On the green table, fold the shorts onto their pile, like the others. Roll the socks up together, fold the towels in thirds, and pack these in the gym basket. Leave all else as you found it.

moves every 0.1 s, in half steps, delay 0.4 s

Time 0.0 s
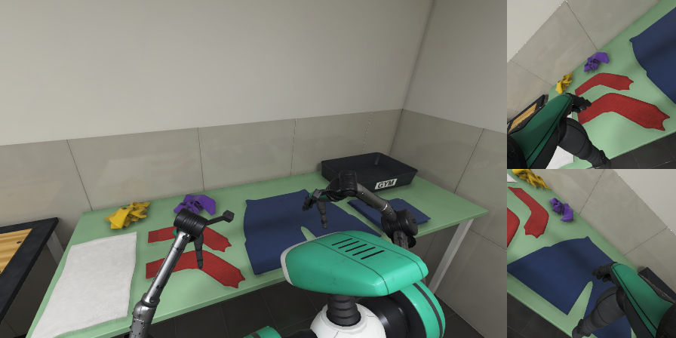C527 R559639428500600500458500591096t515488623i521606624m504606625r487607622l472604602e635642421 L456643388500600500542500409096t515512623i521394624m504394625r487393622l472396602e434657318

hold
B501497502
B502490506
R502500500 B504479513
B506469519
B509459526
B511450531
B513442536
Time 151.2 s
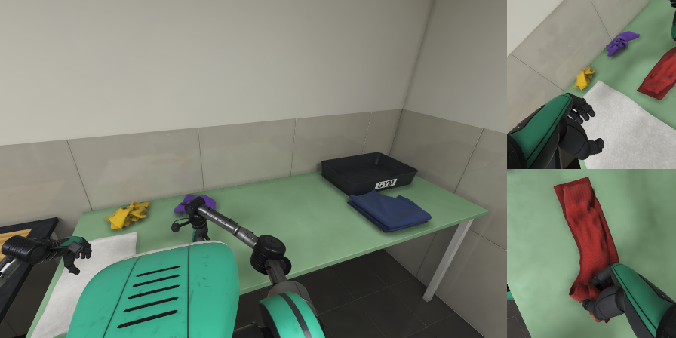C527 R458685421558569457444572541006t515534625i521555625m504556625r487550622l472552609e513646387 L362658387499600509509509401044t515483624i521424625m504424625r487424622l472421609e349640281

R494494501513498518500t500498500i500505501m500505501r500507500l499507501
R493494503517498523500t500492500i500512501m500511501r500518501l499516501
R493494505517500523500t500489500i499515500m500513500r500520500l500518500
R491496507517502523500t500491500m500510500e542508500
R491496507515500523500i500506499r500506499l501508499
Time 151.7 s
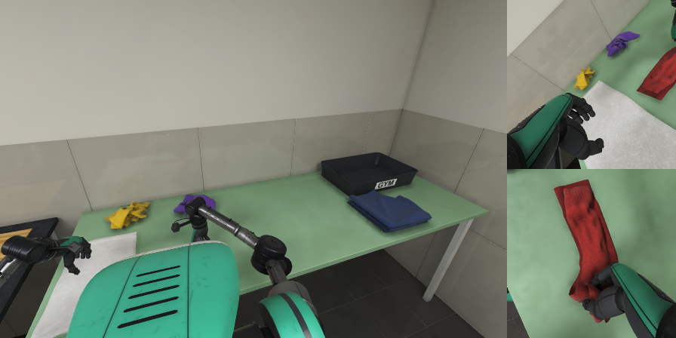C527 R458685422556573460441569542007t515534625i522555626m504557625r487550622l472552609e514646388 L362658387499600509509509401044t515483624i521424625m504424625r487424622l472421609e349640281

R489496506515500523500m500502500
R489498508515500523500
R486500510513500518500
R486500510510500514500
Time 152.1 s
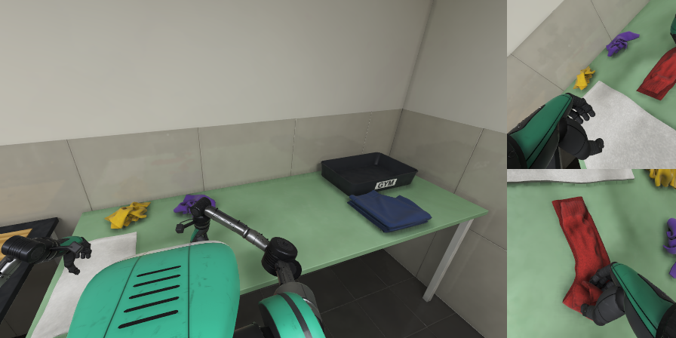C527 R456685423543585470431553550032t515523625i521570626m504570626r487571622l472571609e523648388 L362658387499600509509509401044t515483624i521424625m504424625r487424622l472421609e349640281

R487500508507500509500
R489498506507500509500
R491498507506500511500
R493500507506500511500
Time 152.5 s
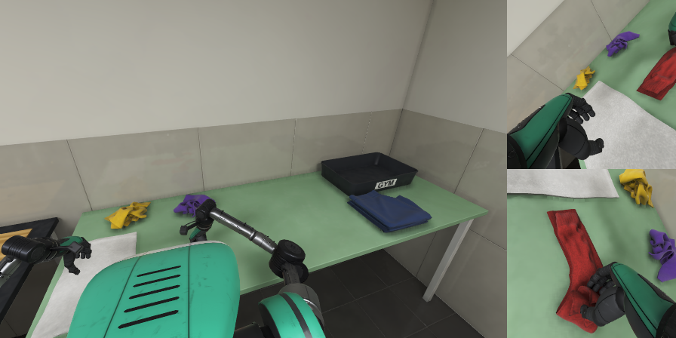C527 R453685426531592478425538554034t515522625i521572625m504571625r487572622l472574609e529651387 L362657387499600509509509401044t515483624i521424625m504424625r487424622l472421609e349640280

R493502505507500509500
R491502505507500509500
R491502505508502511500
R493500505508500511500
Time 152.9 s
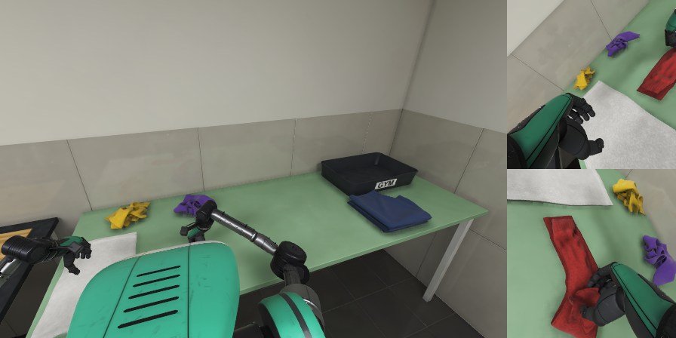C527 R450685427525595483422530555034t515522625i521572625m504571625r487572622l472574609e530652387 L362658387499600509509509401044t515483624i521424625m504424625r487424622l472421609e349640281

R493500505506500511500
R493500505507500509500
hold
R498500502502500502500
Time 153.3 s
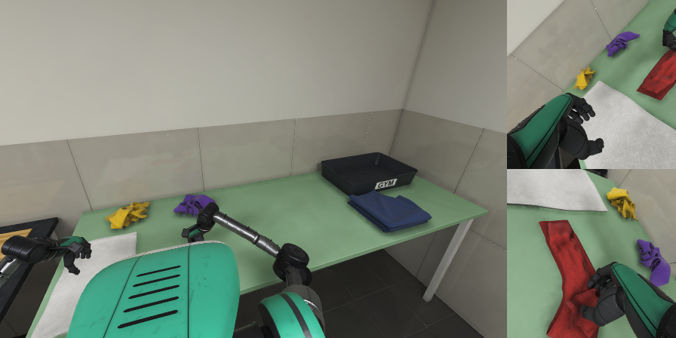C527 R448685429518598488421522557034t515522625i521572625m504571625r487572622l472574609e532654386 L362658387499600509509509401044t515483624i521424625m504424625r487424622l472421609e349640281

R500500500
hold
hold
hold
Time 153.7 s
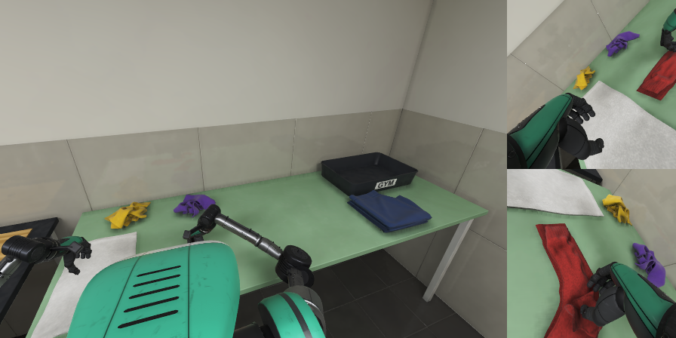C527 R447686430513599491420516558034t515522625i521572625m504571625r487572622l472574609e534655386 L362658387499600509509509401044t515483624i521424625m504424625r487424622l472421609e349640281

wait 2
R502486498502500502500
R505472497503500505500
R515454492505500507500
R526448488507500509500
R541454484508500511500
R554468480508500513500
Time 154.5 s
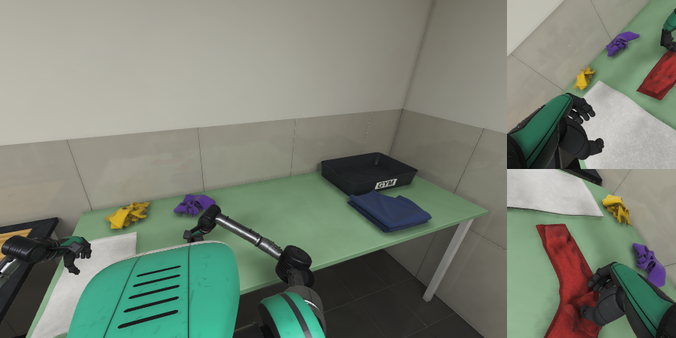C527 R447685430512599491420515558034t515522625i521572625m504571625r487572622l472574609e534655386 L362658387499600509509509401044t515483624i521424625m504424625r487424622l472421609e349640281

R562476479506500513500e583496474
R564476480506500513500
R564478478508500511500
R560480477508500511500
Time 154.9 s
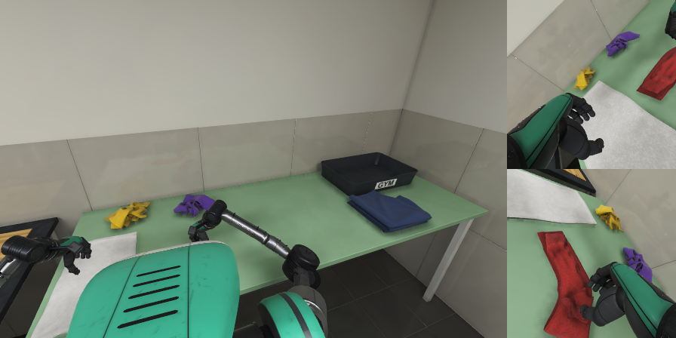C527 R451676428506600497419507558034t515522625i521572625m504571625r487572622l472574609e541654385 L362658387499600509509509401044t515483624i521424625m504424625r487424622l472421609e349640281

R545484483505500509500
R528490492501500504500
R513496496
R504498499500500500500
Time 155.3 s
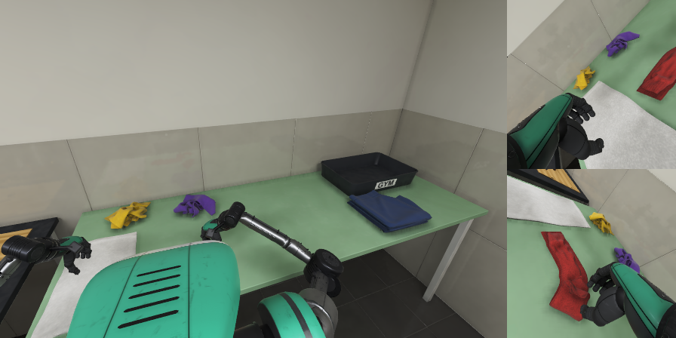C527 R464671423497600503419496558034t515522625i521572625m504571625r487572622l472574609e558653379 L362657387499600509509509401044t515483624i521424625m504424625r487424622l472421609e349639280

R500500500
hold
hold
B502499500
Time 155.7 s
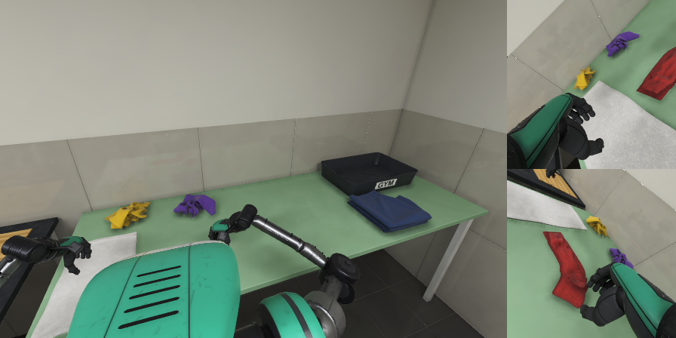C527 R470669421493600505419491558034t515522625i521572625m504571625r487572622l472574609e566652374 L362658387499600509509509401044t515483624i521424625m504424625r487424622l472421609e349639280

B509495500
B518490500
B525487500
B527486499
B523488499
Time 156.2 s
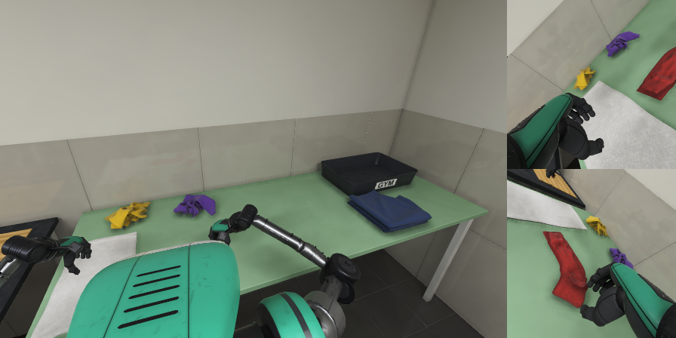C527 R470669421493600505419491558034t515522625i521572625m504571625r487572622l472574609e566652374 L362657387499600509509509401044t515483624i521424625m504424625r487424622l472421609e349639281

B515492500
hold
hold
hold
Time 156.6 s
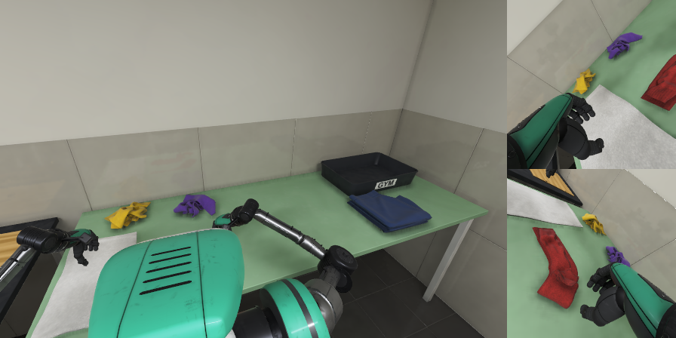C527 R472669432493600505419491558034t515522625i521572625m504571625r487572622l472574609e568652384 L363658398499600508509508401044t515483624i521424625m504424625r487424622l472421609e350639291

hold
hold
hold
hold
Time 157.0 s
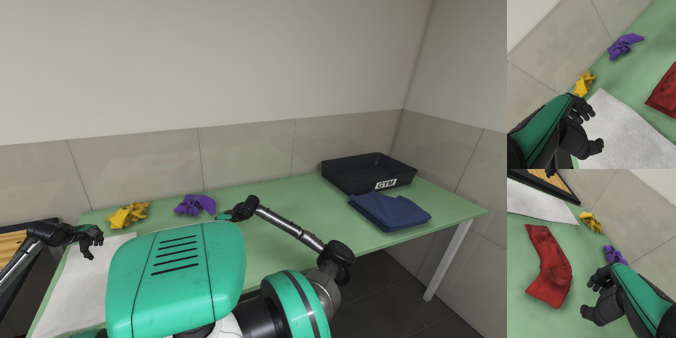C527 R472669435493600505419491558034t515522625i521572625m504571625r487572622l472574609e568652388 L364657402499600509509509401044t515483624i521424625m504424625r487424622l472421609e351639295

hold
hold
hold
R508496503500502500500 L508502501500508500500t500495500i500505500m500505500r500505500l500504500
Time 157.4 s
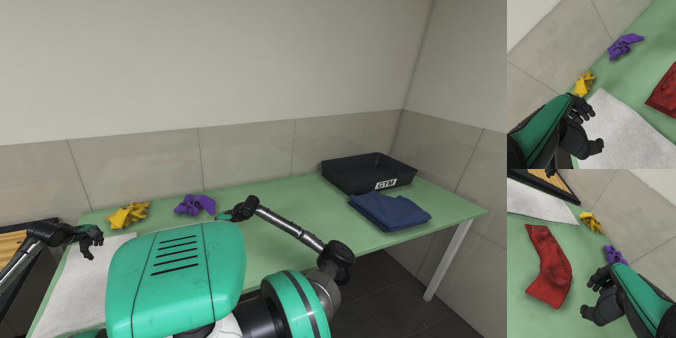C527 R472669436493600505419491558034t515522625i521572625m504571625r487572622l472574609e568652388 L364658402499600508509509401044t515483624i521424625m504424625r487424622l472421609e351639295

R517494507500504500500 L517504505500516500500
R528490512502506502500 L529508509500526500500t500495500i500505500m500505500r500505500l500504500
R536490516502508502500 L537512510498534500500t500496500i500504500m500504500r500504500l500504500
R540486518502508502500 L541514510498538502500t500496499i500502500m500501500l500504500
R540486518500508500500 L543514513498538502500t501485496i500508498m500504499
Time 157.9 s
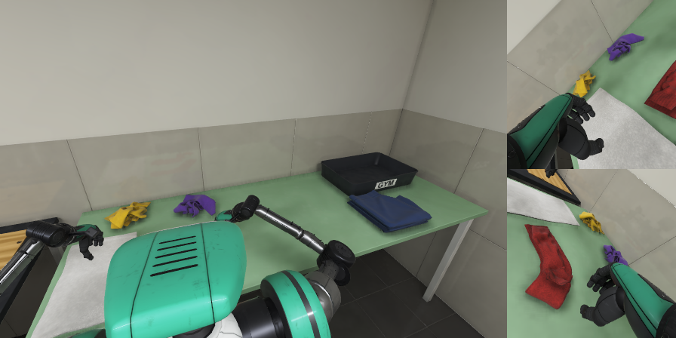C527 R473669436493600505420491559034t515522625i521572625m504571625r487572622l472574609e569652388 L364658402499600509508509401042t515482624i521425625m504425625r487425622l472422609e351639295

R540486518500508500500 L541514512500538500500t500498500i500501500m500501500
R540488518502510500500 L541514510500538500500t500492498i500505499m500503499
R538488518502510502500 L541514510500538500500t499507502i500497501m500499501
R538486518502508502500 L543514511498538500500
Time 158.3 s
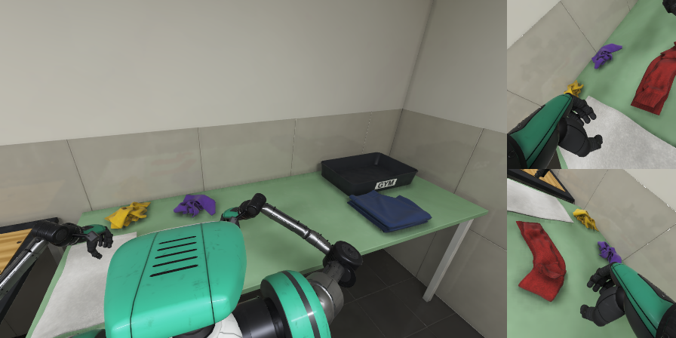C527 R479667439492599507423490563034t515522625i521572625m504571625r487572622l472574609e573650385 L371660404500600508486508401030t515476624i521431625m504430625r487431622l472428609e351641298

R539486520500508502500 L543514513498538500500
R540488518500508500500 L541512512498538500500
R540488518502510500500 L541512512498536500500
R540486518502510500500 L541514510498538500500
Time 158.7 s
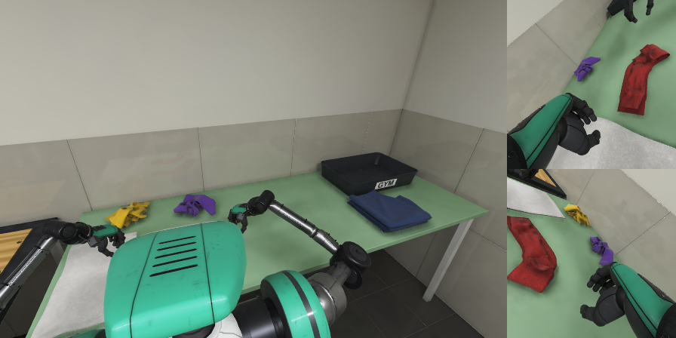C527 R487664442492599508427489567034t515522625i521572625m504571625r487572622l472574609e577647382 L379663406502600507460507409020t516468623i521435625m504433625r487431622l472429609e352644304

R540486518502508502500 L539516510500538500500
R541488521502508502500 L537520512500538502500e514506539
R547488523502510502500 L539530512498536502500
R554488529502512502500 L543542513498538502500
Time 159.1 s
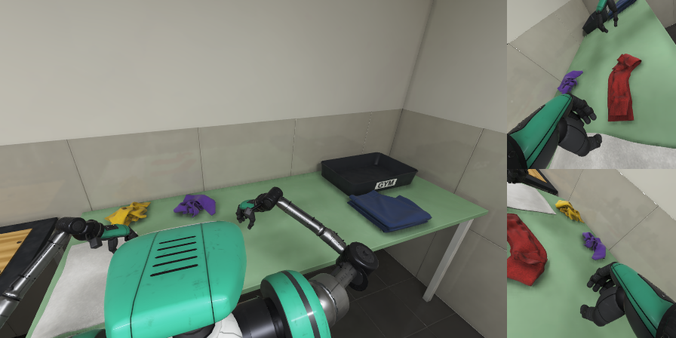C527 R495662446491599509431488571034t515522625i521572625m504571625r487572622l472574609e581645379 L388666409504600505438506422028t515475624i521432625m504431626r487431622l472429609e354647312

R560486532504512503500 L543554513497538504500
R560486533504512503500 L541560512499536504500
R549490526 L529550509500526502500
R530494517502506500500 L517532505500516502500
